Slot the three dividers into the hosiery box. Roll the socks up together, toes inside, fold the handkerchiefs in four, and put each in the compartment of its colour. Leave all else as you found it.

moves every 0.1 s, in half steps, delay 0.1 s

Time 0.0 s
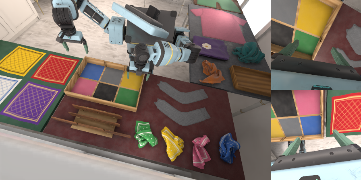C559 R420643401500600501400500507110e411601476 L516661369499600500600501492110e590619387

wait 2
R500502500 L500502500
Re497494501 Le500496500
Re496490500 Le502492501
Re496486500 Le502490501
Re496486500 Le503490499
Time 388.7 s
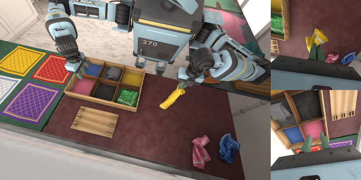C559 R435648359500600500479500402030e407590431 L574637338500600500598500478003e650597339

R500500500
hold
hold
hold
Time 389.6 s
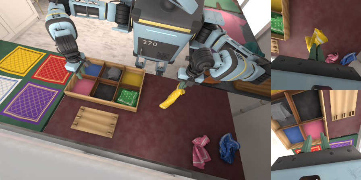C559 R435648359500600500479500402030e407590431 L574637338500600500598500479003e650597339

L530494494500488500500
L550490492500480500500
L563484486500476500500
L570492486500476500500
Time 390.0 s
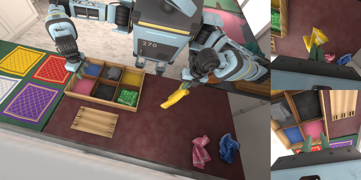C559 R435648359500600499479499402030e406592431 L582635337500600500600500490003e659598344

L570496484500480500500
L570500484501484498500
L570506484501488498500
L568510485500490500500
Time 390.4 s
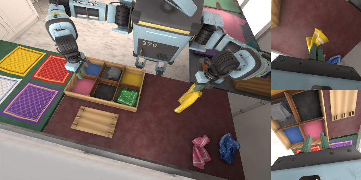C559 R435648359500600499479499402030e406592431 L595635334500600500600500503003e668599351

L558516488500490500500
L521534495
L481552504500502500500
L459558508498508499500e481512478
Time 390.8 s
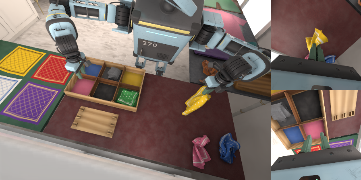C559 R436648359500600499479499402030e406592431 L606639332500600500600500509003e676601359

L456556509498510499500
L455552511500512500500
L453550512500512500500
L451550511500512500500
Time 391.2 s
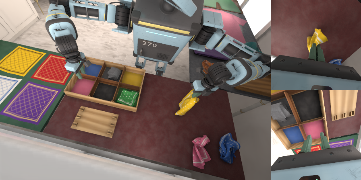C559 R435648359500600500479500402030e406592431 L597651334500600500600500502003e671605354

L451550511500512500500
L449548510499512502500
L446546512499512502500
L446544513500512500500
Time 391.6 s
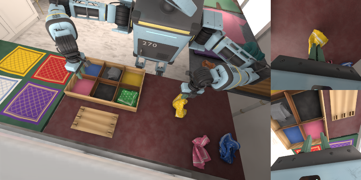C559 R435648359500600500479500402030e406592431 L586662336500600500600500493003e662610347

L444542513500512500500e449520470
L444542513500512500500e447520471
L446540512500512500500e449522476
L457534511499510502500
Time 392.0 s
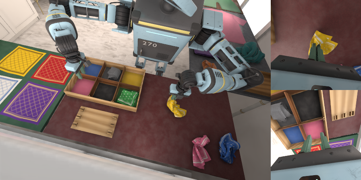C559 R435648359500600500479500402030e406592431 L574671338500600500599500484003e651616340

L469522507499506502500
L483512504
hold
hold
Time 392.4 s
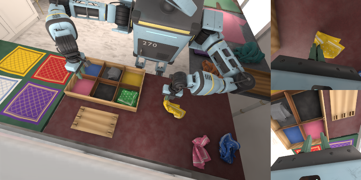C559 R435648359500600500479500402030e406592431 L567677340500600500598500479003e644619337

hold
hold
L507488498
L517474496
L524458492500502500500
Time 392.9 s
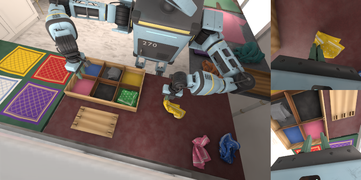C559 R435648359500600500479500402030e406592431 L567676340500600500598500479003e644619337

L531448491
L533442491
L533442491
L531442491501502498500
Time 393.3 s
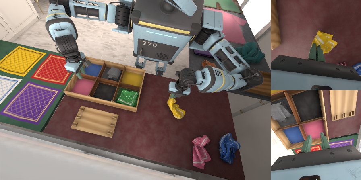C559 R435648359500600499479500402030e406592431 L574665338500600500598500478003e651613340

L531442491501506498500
L529440492500516500500
L526438495500526500500e519464512
L523438496500532500500
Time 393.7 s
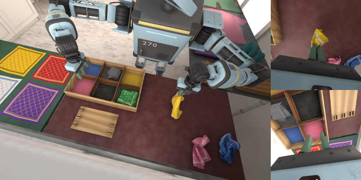C559 R435648359500600500479500402030e406592431 L580652336500600500596500472003e657607343

L522440493500532500500
L521448495500532500500
L519458496500536500500
L512476496501536498500
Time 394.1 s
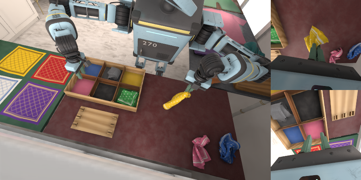C559 R435648359500600500479500402030e406592431 L585639336500600500587500450003e660600345

L505490498501536498500
L503496499500538500500
L503496499500538500500
L504496500500538500500
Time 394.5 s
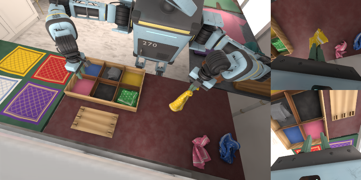C559 R435648359500600500479500402030e406592431 L587636335500600500569500428003e661600345

L504498501500538500500
L504498501498538499500
L503498499498538499500
L503498499500536500500e506498502
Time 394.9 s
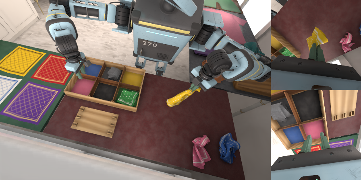C559 R435648359500600500479500402030e406592431 L588635335500600500542499409003e661601346

L504500500500536500500
L504498500500538500500
L504498500500538500500
L504500500500538500500
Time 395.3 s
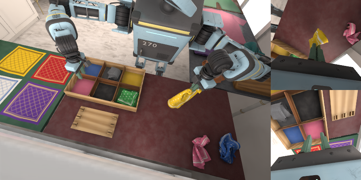C559 R435648359500600499479500402030e406592431 L589635335500600500519500402003e662600346

L503500499500538500500
L503498499500536500500
L503498499500538500500
L504500500500538500500
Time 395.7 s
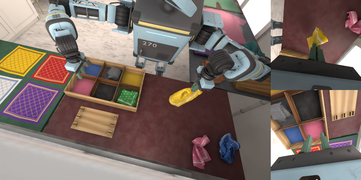C559 R435648359500600499479500402030e406592431 L590635335500600500490500401003e662601346

L504500500500538500500
L504500500500536500500e505496504
L503498499500536500500
L502498501500538500500
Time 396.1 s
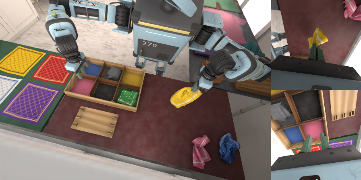C559 R435648359500600499479499402030e406592431 L591634335500600500459500409003e663601347

L502500501500538500500
L504500500500538500500
L504500500500538500500
L504500500500536500500
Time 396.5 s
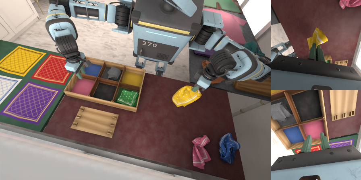C559 R435648359500600500479500402030e406592431 L591634335500600500437500422003e664602347

L504500500500536500500
L503500499500538500500
L503500499498538499500e507488505
L503500499497538501500e510480508
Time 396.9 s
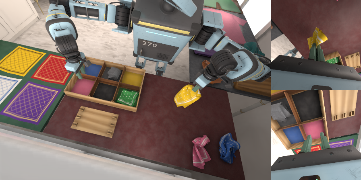C559 R435648359500600500479500402030e406592431 L592634334500600500416501446003e664602348

L504500500499538502500
L504500500500536500500
L505498498500536500500
L503500499500538500500
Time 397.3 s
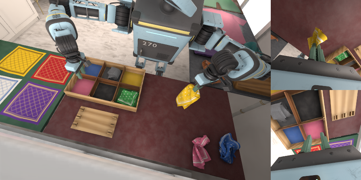C559 R435648359500600499479500402030e406592431 L593634334500600500404500472003e666601349

L503500499500538500500
L504500500500538500500
L504500500500536500500
L503500499500530500500e501494503
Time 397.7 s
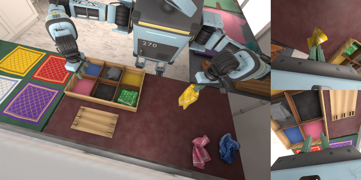C559 R435648359500600499479500402030e406592431 L594634334500600500400500500003e666602349

L503500499500520500500
L502500501500510500500
L500502500
hold
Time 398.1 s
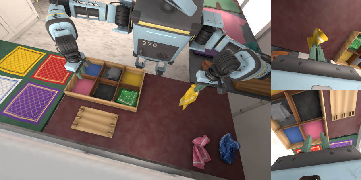C559 R435648359500600500479500402030e406592431 L594634334500600500401500513003e666601350

hold
hold
hold
hold
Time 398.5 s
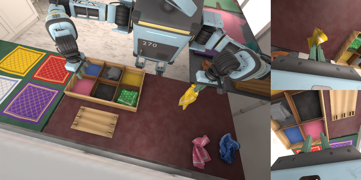C559 R435648359500600500479500402030e406592431 L594634334500600500401500513003e666601349

hold
hold
hold
hold
hold
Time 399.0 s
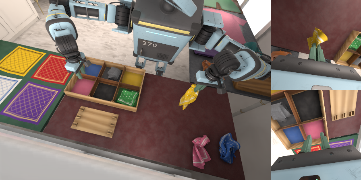C559 R435648359500600499479500402030e406592431 L594634334500600500401500513003e666601349

hold
hold
L514500497
L530500494500496500500
L547502490500492500500
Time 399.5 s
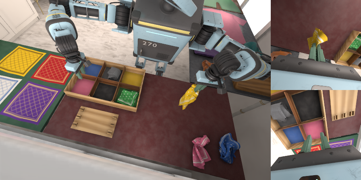C559 R435648359500600500479500402030e406592431 L595634334500600500401500513003e667602350

L558502488498492499500
L563506486498492499500
L556512487501492498500
L523530496501494498500
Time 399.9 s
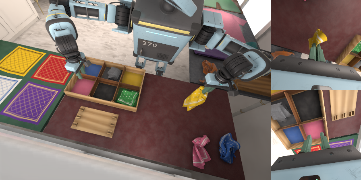C559 R435648359500600499479499402030e406592431 L607635331500600500400500507003e675602359

L486546503
L465552508
L460552508500502500500
L458550509500506500500
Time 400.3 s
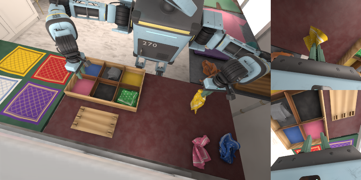C559 R435648359500600500479500402030e406592431 L606644331501600500400501505003e676605359

L455548511499506502500e476514474
L455546511499506502500
L456544509500508500500
L455546511500508500500
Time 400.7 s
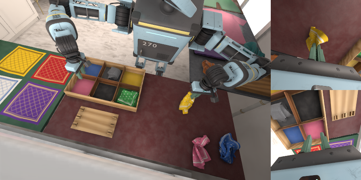C559 R435648359500600500479500402030e406592431 L596656334500600500400500510003e669611352

L455546511500508500500
L453542512499508497500
L451538511498506495500
L448538512498506493500
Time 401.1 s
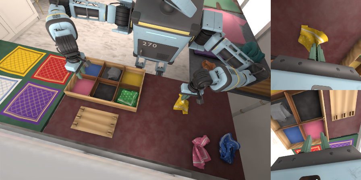C559 R435648359500600500479500402030e406592431 L587664335501600500401501515003e662615347

L448536512498506493500
L448536512500506496500
L448536512500506496500
L448532512498506493500
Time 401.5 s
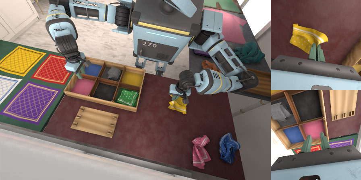C559 R435648359500600500479500402030e406592431 L576672338506600499402506519003e649621340

L446526513497504490500
L443520515497502490500
L444516513497500490500
L453512510498500493500
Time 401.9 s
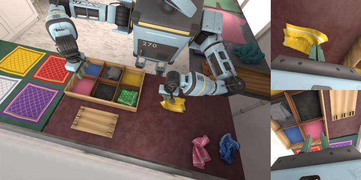C559 R435648359500600500479500402030e406592431 L564678341513599497403513522003e633625335

L467508507498500495500e453498493
L483504504499500497500
hold
hold
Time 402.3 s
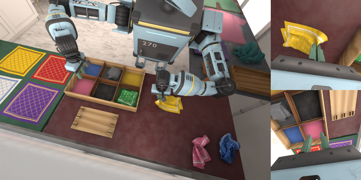C559 R435648359500600499479499402030e406592431 L556680342517598495404518521003e623626333

hold
hold
L497504501
L493512502501500503500
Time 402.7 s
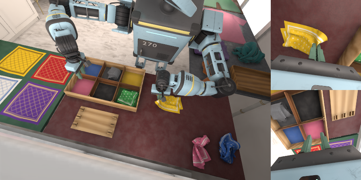C559 R435648359500600500479500402030e406592431 L556680342517598496404517521003e623626333

L491520501502500507500
L489524502503500510500
L488526504503500510500
L489526502502502507500
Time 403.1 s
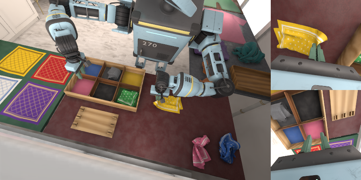C559 R435648359500600500479500402030e406592431 L554685343512599498403512521003e624628334

L491526501502502507500
L492528503503500510500
L496530500502500511500
L497528501501500509500
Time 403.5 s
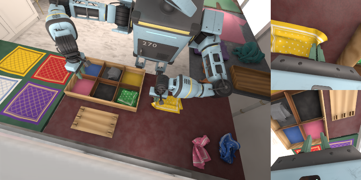C559 R435648359500600499479500402030e406592431 L552691343505600499403505522003e625632335

L497522501502500507500
L497514501502500507500
L500508500
L500506500
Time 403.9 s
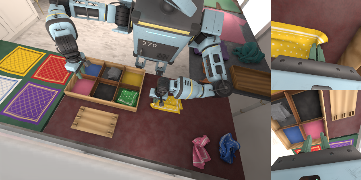C559 R435648359500600499479499402030e406592431 L551694344500600500402500522003e628635337

hold
hold
L493506502501500498517
L485506505501500498534
L483496506498500499500
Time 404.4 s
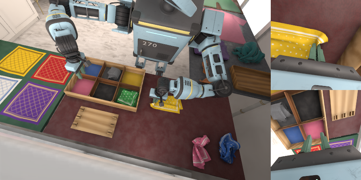C559 R435648359500600500479500402030e406592431 L551695343500600500402500522003e627635337

L483478504498500499521
L489466500
L497462501
L500458500
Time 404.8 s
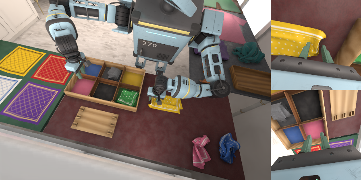C559 R435648359500600499479500402030e406592431 L548691344501600500402501522038e624634336

L503460499
L511468498
L525476497500500500495
L534482494
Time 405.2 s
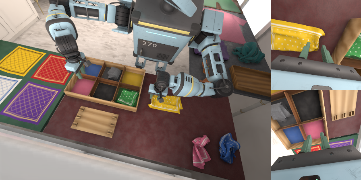C559 R435648359500600499479500402030e406592431 L549683344501600500402501522038e625630334

L537486493500500500496
L537488493
L537488493500500500496
L539486494
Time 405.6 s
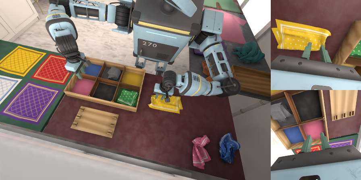C559 R435648359500600499479500402030e406592431 L556680343501600500402501522029e633628335

L539486494500500500497
L537488493
L536488495
L529490496
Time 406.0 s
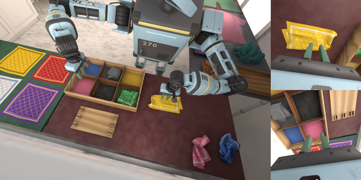C559 R435648359500600499479500402030e406592431 L565677341501600499402501522022e641625338

L521492495
hold
L503500499500500500497
hold
